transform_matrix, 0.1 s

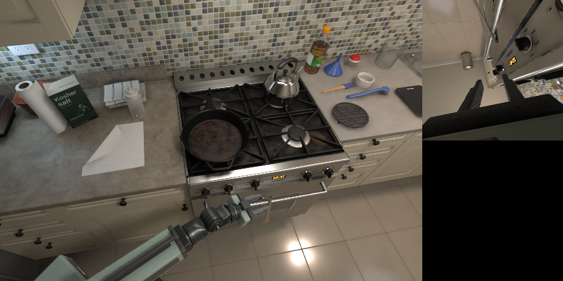R 745 -292 918, 80 -41 -44, 48 88 4, 45. Camera 325 -352 1857, 48 35 -80, 58 -82 -1
matrix: -0.369 0.477 0.798 0.745 0.238 0.878 -0.415 -0.292 -0.898 0.037 -0.438 0.918; gripper: 0.045

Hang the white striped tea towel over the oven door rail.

matrix: -0.384 0.477 0.790 0.745 0.246 0.878 -0.411 -0.292 -0.890 0.037 -0.454 0.943
